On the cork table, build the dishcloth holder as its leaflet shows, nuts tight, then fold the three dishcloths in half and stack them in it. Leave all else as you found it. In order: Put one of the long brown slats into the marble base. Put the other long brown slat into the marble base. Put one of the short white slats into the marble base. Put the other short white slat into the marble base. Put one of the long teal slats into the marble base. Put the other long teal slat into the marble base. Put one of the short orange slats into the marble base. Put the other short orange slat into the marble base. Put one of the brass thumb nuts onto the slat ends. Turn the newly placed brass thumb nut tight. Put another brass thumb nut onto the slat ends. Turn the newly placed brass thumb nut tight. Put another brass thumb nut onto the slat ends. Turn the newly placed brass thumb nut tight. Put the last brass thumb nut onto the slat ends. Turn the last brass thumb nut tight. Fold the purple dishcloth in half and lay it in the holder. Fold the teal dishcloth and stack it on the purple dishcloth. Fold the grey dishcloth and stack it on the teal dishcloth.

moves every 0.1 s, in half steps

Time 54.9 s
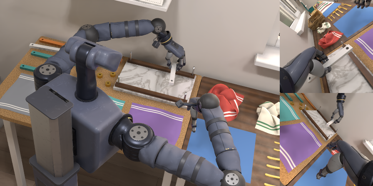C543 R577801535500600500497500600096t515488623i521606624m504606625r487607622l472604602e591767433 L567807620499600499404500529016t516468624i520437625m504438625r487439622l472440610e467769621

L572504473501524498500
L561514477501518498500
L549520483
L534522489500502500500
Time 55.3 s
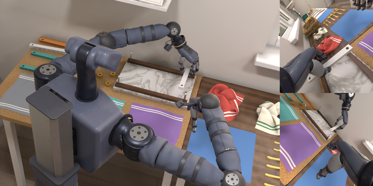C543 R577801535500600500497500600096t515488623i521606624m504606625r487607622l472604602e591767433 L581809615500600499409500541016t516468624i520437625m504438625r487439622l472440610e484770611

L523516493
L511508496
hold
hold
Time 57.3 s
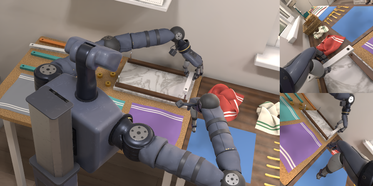C543 R577801535500600500497500600096t515488623i521606624m504606625r487607622l472604602e591767433 L585813614500600499407500538016t515469624i520437625m504438625r487439622l472440610e488771607

hold
hold
L501500498500498500500e496490502
L500500497500496500500t499473489e493492505
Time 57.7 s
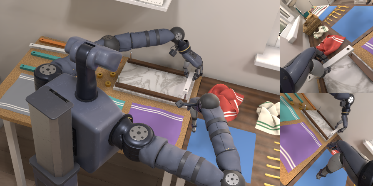C543 R577801535500600500497500600096t515488623i521606624m504606625r487607622l472604602e591767433 L585813614500600499407500537016t515469624i520437625m504438625r487439622l472440610e488771608

L500498497501496498500
L500500497500496500500
hold
hold
hold
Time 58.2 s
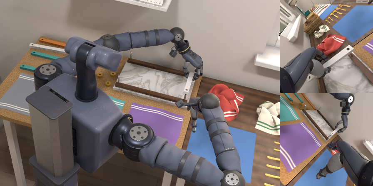C543 R577801535500600500497500600096t515488623i521606624m504606625r487607622l472604602e591767433 L585813614500600499406500535016t515469624i520437625m504438625r487439622l472440610e487771608

L500500500
L500504500
L500506500
L500506500
L500506500
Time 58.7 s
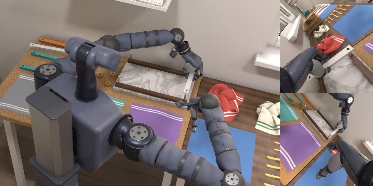C543 R577801535500600500497500600096t515488623i521606624m504606625r487607622l472604602e591767433 L585814614500600499406500535016t515469624i520437625m504438625r487439622l472440610e487771608

L500506500
L500504500
L500504500t500473489
L500506500
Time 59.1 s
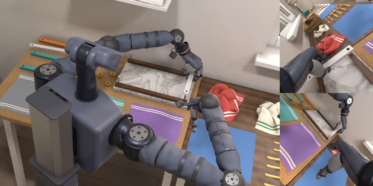C543 R577801535500600500497500600096t515488623i521606624m504606625r487607622l472604602e591767433 L585816614500600499406500535016t515469624i520437625m504438625r487439622l472440610e487772608

L497506500
L497506500
L500506500
L500504500
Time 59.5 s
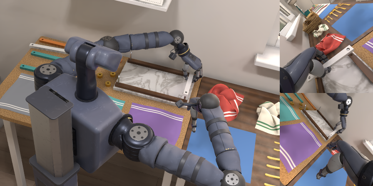C543 R577801535500600500497500600096t515488623i521606624m504606625r487607622l472604602e591767433 L585817614500600499406500535016t515469624i520437625m504438625r487439622l472440610e487773608

hold
hold
hold
L500502500
L500506500
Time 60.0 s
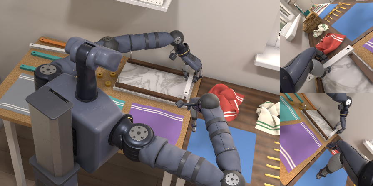C543 R577801535500600500497500600096t515488623i521606624m504606625r487607622l472604602e591767433 L585818614500600499406500535016t515469624i520437625m504438625r487439622l472440610e487773608

L500508500
L500510500
L498510499
L498510499
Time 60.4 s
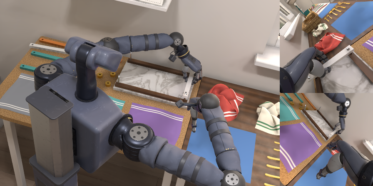C543 R577801535500600500497500600096t515488623i521606624m504606625r487607622l472604602e591767433 L585820614500600499406500535016t515469624i520437625m504438625r487439622l472440610e487774608

L500508500
L500510500
L500510500
L500510500t501473489m500511494r500503499
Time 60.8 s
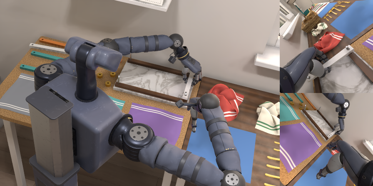C543 R577801535500600500497500600096t515488623i521606624m504606625r487607622l472604602e591767433 L585822614500600499406500535016t515469624i520437625m504438625r487439622l472440610e487775608

L500508500
L500508500
L498510499
L498510499
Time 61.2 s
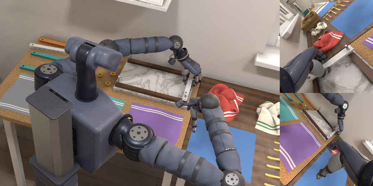C543 R577801535500600500497500600096t515488623i521606624m504606625r487607622l472604602e591767433 L585825614500600499406500535016t515469624i520437625m504438624r487439622l472440610e487777608

L500510500
L500510500
L500508500500498500500
L500506500
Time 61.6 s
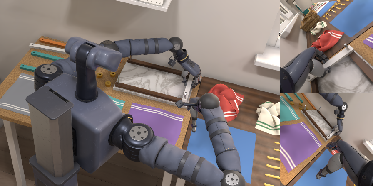C543 R577801535500600500497500600096t515488623i521606624m504606625r487607622l472604602e591767433 L585827614500600499406500534016t515469624i520438625m504438624r487439622l472440610e487778608

L500506500
L500506500
hold
L500502500
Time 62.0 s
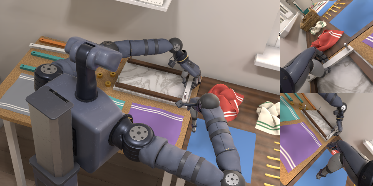C543 R577801535500600500497500600096t515488623i521606624m504606625r487607622l472604602e591767433 L585828614500600499406500534016t515469624i520438625m504438624r487439621l472440610e487778608

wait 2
Lt500486496i500508498m500505498r500502500
Lt501500500i500501500m500501500r500501500
Lt500501500i500498500m500499500r500498500l500498500
Lt500502500i500497500m500497500r500497500l500497500
Lt500503500i500496500m500496500r500495500l500495500
hold
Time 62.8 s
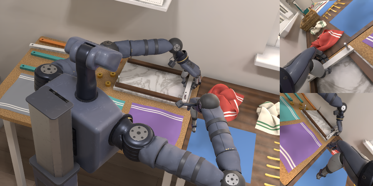C543 R577801535500600500497500600096t515488623i521606624m504606625r487607622l472604602e591767433 L585828614500600499406500534022t515472624i520434625m504435624r487436622l472437610e487779607

Lt500503500i500499500m500499500l500497500
Lt500501500m500499500r500497500l500494500
hold
Li501500500m500499501
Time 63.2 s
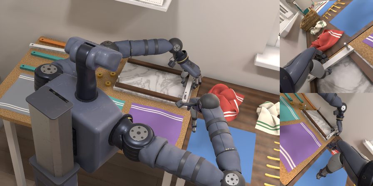C543 R577801535500600500497500600096t515488623i521606624m504606625r487607622l472604602e591767433 L585828614500600499406500534026t515474624i520433625m504434625r487432622l472431610e487779608

hold
Li500499500
hold
L497492500r501500500
L497478500
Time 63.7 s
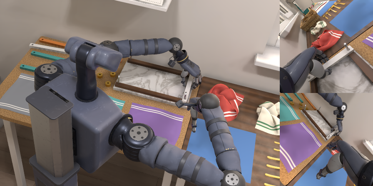C543 R577801535500600500497500600096t515488623i521606624m504606625r487607622l472604602e591767433 L585827614500600499406500534027t515474624i521432625m504433625r487431622l472430610e487778608

L499462502
L497446500
L481444508500496500500m500499500e477464523
L454456519500488500500e443468546
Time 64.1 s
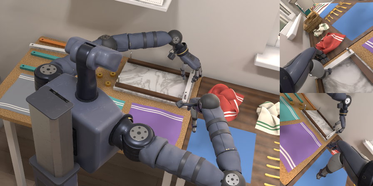C543 R577801535500600500497500600096t515488623i521606624m504606625r487607622l472604602e591767433 L582816615500600500405500532027t515474624i521432625m504433625r488431622l472430610e484773610

L429472528500480500500e414480560
Re502504501 L417482531500476500500e404488556
L413484533500476500500
L413484533500476500500
